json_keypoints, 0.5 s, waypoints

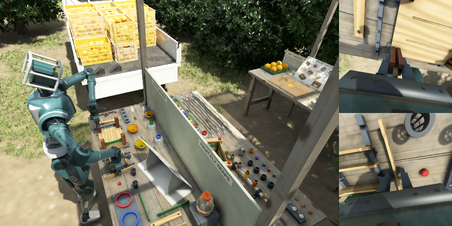R 339 -378 28, -1 0 -100, 7 -100 0, 26. L 287 115 97, 0 0 -100, 0 -100 0, 30. Base. Camera 268 -1409 1297, 33 72 -61, 91 -41 0
{"right": {"points": [340.0, -378.0, 148.0, 337.3, -355.0, 28.1, 340.4, -400.7, 28.0]}, "left": {"points": [287.2, 115.6, 216.8, 287.4, 90.4, 96.9, 287.5, 140.1, 96.7]}, "base": [0.0, 0.0, 0.000]}

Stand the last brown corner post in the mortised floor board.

{"right": {"points": [340.2, -378.4, 147.1, 338.3, -367.6, 27.1, 339.9, -389.1, 27.1]}, "left": {"points": [286.3, 115.1, 216.9, 287.5, 82.9, 96.8, 287.7, 147.6, 96.9]}}
